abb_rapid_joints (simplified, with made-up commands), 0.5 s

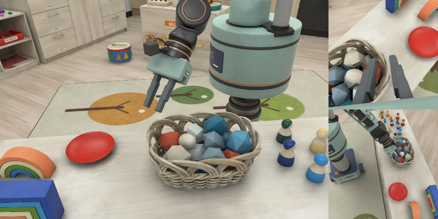R joints -31 46 23 105 55 -22 116, 503 503 136, 52 42 -74, 68 -73 7, 21. Torso joints 99. Camera 558 990 450, -15 -83 -53, -98 20 -4
MoveAbsJ [-31.4,46.0,23.3,105.1,55.4,-22.4,116.2], v10, fine, tool0;
g_MoveTo 21.1;
Set_torso [99.3];

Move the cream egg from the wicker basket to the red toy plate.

MoveAbsJ [-27.7,45.2,26.0,107.9,39.4,-13.7,108.1], v80, fine, tool0;
g_MoveTo 41.6;
